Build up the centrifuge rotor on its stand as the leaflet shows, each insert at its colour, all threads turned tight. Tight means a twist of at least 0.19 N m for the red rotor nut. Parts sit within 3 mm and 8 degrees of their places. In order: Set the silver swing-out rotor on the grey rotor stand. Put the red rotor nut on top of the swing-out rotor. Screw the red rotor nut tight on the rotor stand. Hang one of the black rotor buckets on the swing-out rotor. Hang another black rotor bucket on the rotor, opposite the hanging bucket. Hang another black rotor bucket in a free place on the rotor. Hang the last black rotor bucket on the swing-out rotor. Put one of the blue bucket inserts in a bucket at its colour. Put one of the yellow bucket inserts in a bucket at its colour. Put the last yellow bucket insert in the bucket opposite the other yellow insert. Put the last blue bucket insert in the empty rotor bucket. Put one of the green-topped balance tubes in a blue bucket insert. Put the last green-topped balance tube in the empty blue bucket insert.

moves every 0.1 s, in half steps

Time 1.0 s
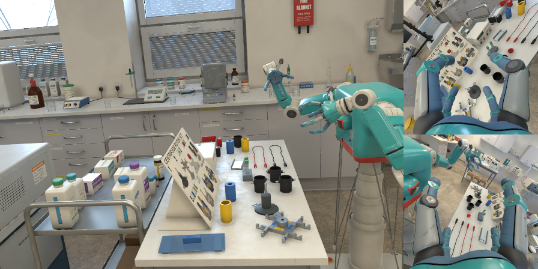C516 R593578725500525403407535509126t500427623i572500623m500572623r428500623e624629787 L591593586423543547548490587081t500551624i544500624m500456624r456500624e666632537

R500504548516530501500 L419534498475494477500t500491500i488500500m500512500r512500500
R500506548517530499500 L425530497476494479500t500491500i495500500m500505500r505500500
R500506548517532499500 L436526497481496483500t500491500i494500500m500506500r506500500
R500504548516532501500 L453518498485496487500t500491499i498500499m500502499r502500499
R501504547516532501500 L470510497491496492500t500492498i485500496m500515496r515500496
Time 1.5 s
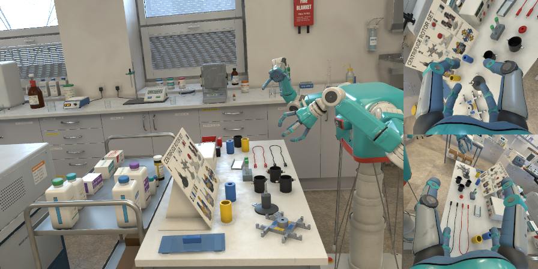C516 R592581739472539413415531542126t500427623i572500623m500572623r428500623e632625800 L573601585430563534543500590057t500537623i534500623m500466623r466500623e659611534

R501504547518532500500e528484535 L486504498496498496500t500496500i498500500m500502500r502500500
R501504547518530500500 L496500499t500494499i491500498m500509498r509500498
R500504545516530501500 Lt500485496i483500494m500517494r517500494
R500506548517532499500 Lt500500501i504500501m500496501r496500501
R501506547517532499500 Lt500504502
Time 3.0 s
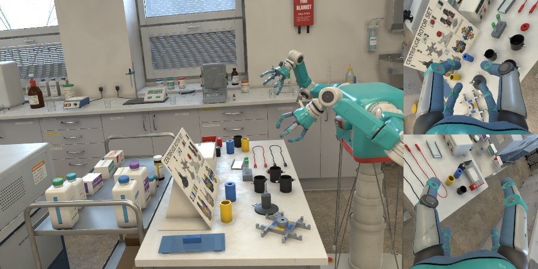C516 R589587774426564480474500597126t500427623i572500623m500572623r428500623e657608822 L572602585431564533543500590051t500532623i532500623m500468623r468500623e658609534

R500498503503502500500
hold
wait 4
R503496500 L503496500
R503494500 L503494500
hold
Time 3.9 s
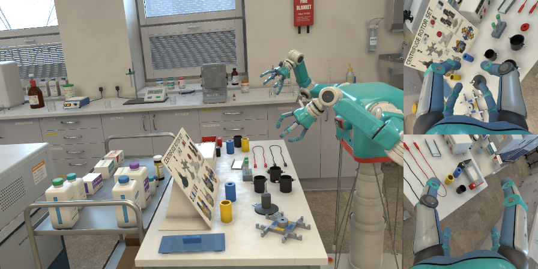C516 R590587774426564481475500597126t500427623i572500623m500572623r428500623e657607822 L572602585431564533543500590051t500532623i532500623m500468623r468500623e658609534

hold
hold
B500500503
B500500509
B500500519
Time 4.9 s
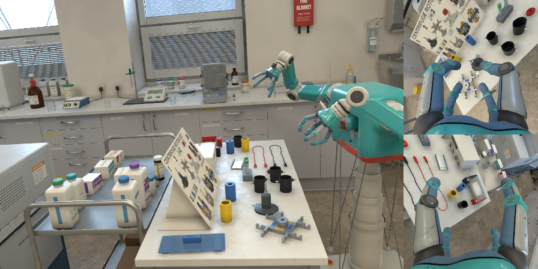C516 R574587756431564468458500591126t500427623i572500623m500572623r428500623e635607816 L591602567426564520526500597051t500532623i532500623m500468623r468500623e681609532

L501498499 B500506565
R499498499 B500508570
B500509575
R501498499 B501512577
L501498499 B501514578
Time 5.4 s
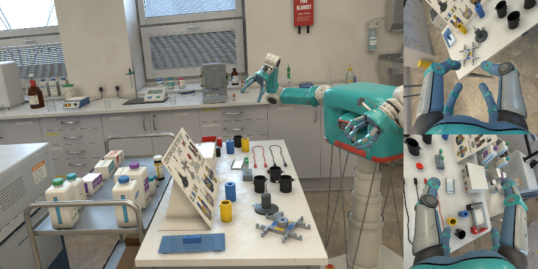C516 R557587722442564450435500576126t500427623i572500623m500572623r428500623e600607798 L625602545423564499498500600051t500532623i532500623m500468623r468500623e720609536

B502516578
L501498501 B502518579
B503520576
B504522571
B504524565
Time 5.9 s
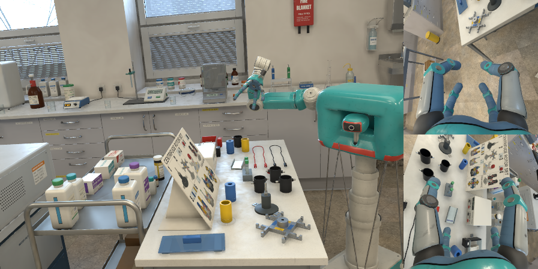C516 R550587685458564436416500554126t500427623i572500623m500572623r428500623e567607765 L665602534427564477470500596051t500532623i532500623m500468623r468500623e762609554

L499498499 B504526553
B503528550
B502529545
B501531538
L499498501 B501532535
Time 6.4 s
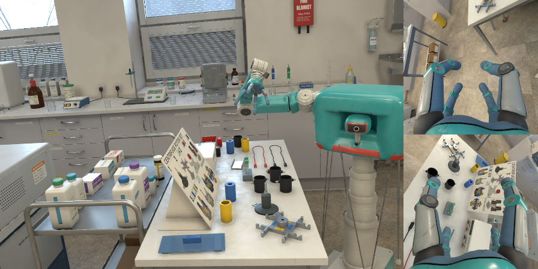C516 R550587654473564429406500535126t500427623i572500623m500572623r428500623e551607739 L694602531433564462451500587051t500532623i532500623m500468623r468500623e784609571

B500533528
R500498500 B500534517
B499535513
L501496501 B502535504
B510536501
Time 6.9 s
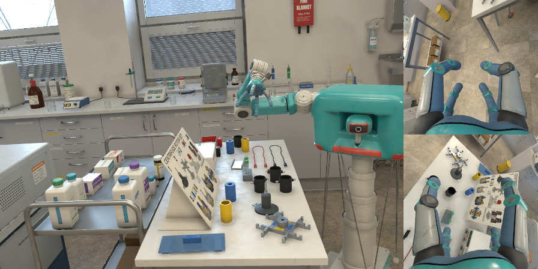C516 R551586643479564426404500528126t500427623i572500623m500572623r428500623e545607727 L704601531436564457444500583051t500532623i532500623m500468623r468500623e791609578

R500500497 B523536490
R494502495 L494502495 B535534482
R493502496 B545533480
B552532479
B557531478
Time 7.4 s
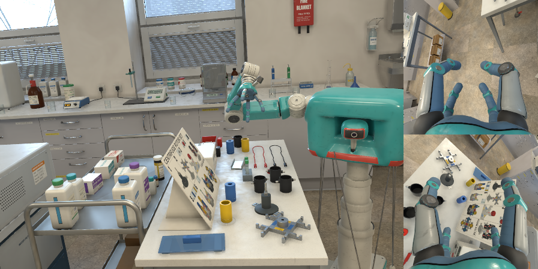C516 R539587624479564426404500527126t500427623i572500623m500572623r428500623e532607707 L694602514437564456443500582051t500532623i532500623m500468623r468500623e781609563

B559530478
B558529478
B554528478
L500496503 B545527478
B535527477
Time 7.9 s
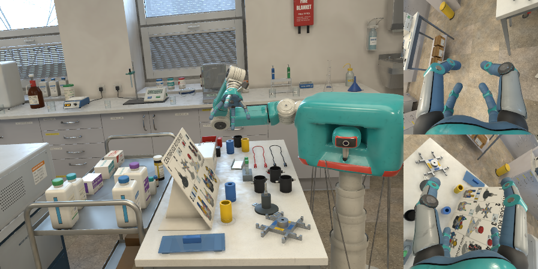C516 R520587597480565426404500526126t500427623i572500623m500572623r428500623e514607682 L675602487437564456443500582051t500532623i532500623m500468623r468500623e763609538

B524527477
hold
R502496504 B502527472
R502494510 B499525477
B499524474
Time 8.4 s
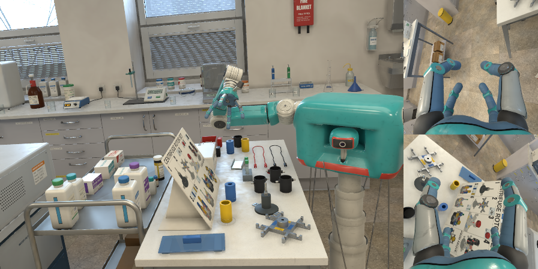C516 R516587603475564428406500533126t500427623i572500623m500572623r428500623e514607685 L663602483434564461449500586051t500532623i532500623m500468623r468500623e754609527

B498524463
B498523453
B498521449
R500498500 B498519443
R499498501 L497498500 B498518434
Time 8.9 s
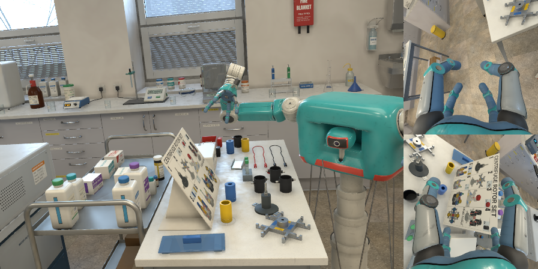C516 R514587631461565435414500551126t500427623i572500623m500572623r428500623e527607709 L634602483428564475467500594051t500532623i532500623m500468623r468500623e734609509

L499498501500502500500 B498516430
B499514429
L500498500 B499512427
R500498500 B500510423
B501508427
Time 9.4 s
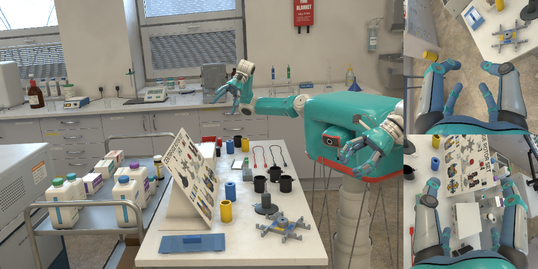C516 R521587669444564448432500573126t500427623i572500623m500572623r428500623e555607740 L595602494423564496495500600051t500532623i532500623m500468623r468500623e698609491

B501506430
B502504434
B503502442
B503501449
B502500456
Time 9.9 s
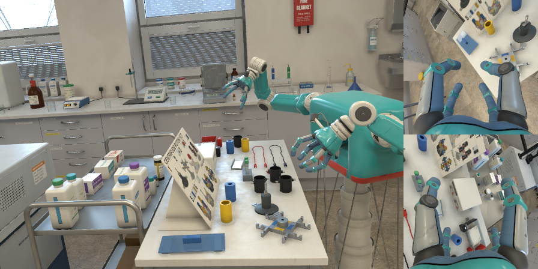C516 R532587694435565460448500585126t500427623i572500623m500572623r428500623e583607759 L569602508424564512516500599051t500532623i532500623m500468623r468500623e665609483

R500498500 B502498467
L501498499 B502497479
R499498499 L501498499 B501496489
R500496497 L504498498500498500500
hold
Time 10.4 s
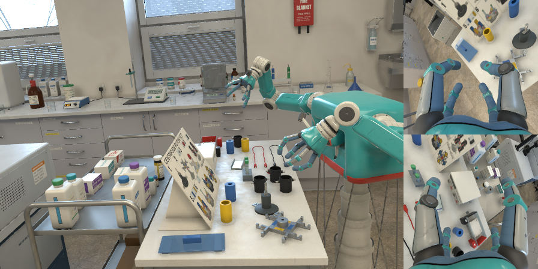C516 R536587702432564465454500589126t500427623i572500623m500572623r428500623e592607763 L560602513425564517522500598051t500532623i532500623m500468623r468500623e655609483

hold
R500500500
hold
hold
B500500500
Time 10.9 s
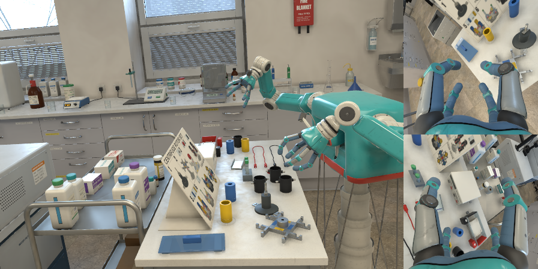C516 R536587701432564465454500589126t500427623i572500623m500572623r428500623e591607763 L560602513425564517522500598051t500532623i532500623m500468623r468500623e655609483

R500506500e506502505 L500506500e500506500
R500522500e512512511 L500522500e503520500
R500536500e513524512 L500536500e503534500
R500546500e516530515 L500546500e503544500
R500550500e515534513 L501550501e500550500
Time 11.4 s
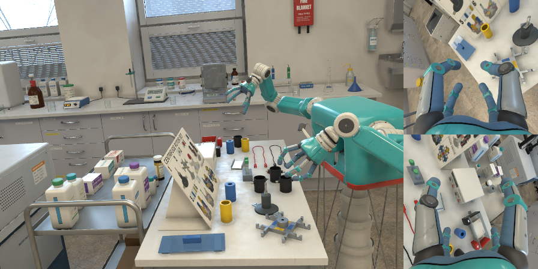C516 R535597701432565465454500589126t500427623i572500623m500572623r428500623e595612765 L560612513425564517522500598051t500532623i532500623m500468623r468500623e656615482

R501542501e512532511 L501542501e499548499
R503534500e510526509 L503536500e496544499
R503526500e509520508 L503528500e496538499
R504512501e510506506 Le496524499
Re509496505
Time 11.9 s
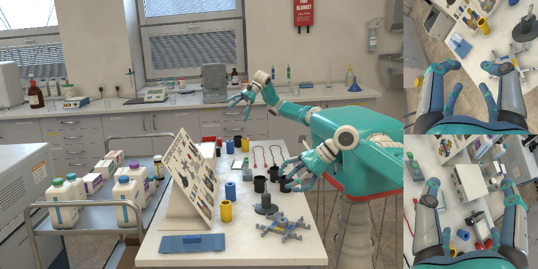C516 R536604702432565465454500589126t500427623i572500623m500572623r428500623e598618768 L560619513425564517522500598051t500532623i532500623m500468623r468500623e655626482

hold
L503500500
hold
R500498500
B500500505
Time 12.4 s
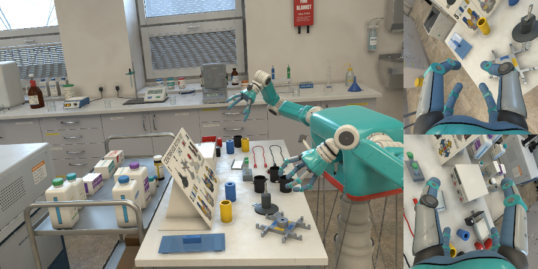C516 R536604702432565465454500589126t500427623i572500623m500572623r428500623e598617768 L560619513425564517522500598051t500532623i532500623m500468623r468500623e655626482

B500500517
B500500535
R503498497 L504498498 B500501550
B500502559
R497498497 B500503567
